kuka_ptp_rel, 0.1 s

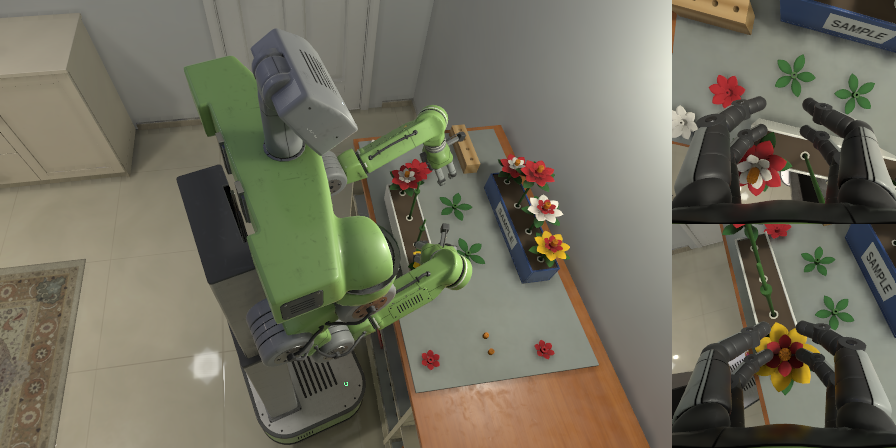R joints -3 -64 86 85 64 -102 67, 405 -50 210, 31 54 -78, 87 -50 0, 27, tips 18 -22 147, 18 21 146, -18 22 147, -18 -22 147. L joints -2 -22 85 49 37 -112 126, 566 184 215, 34 -1 -94, -4 -100 0, 40, tips 18 28 147, 18 -28 147, -18 -28 147, -18 28 147. Torso joints 824. Base. Camera -101 -500 1314, 22 48 -85, 92 -39 2

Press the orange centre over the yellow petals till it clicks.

R: GRIP(28.0)
L: GRIP(39.3)
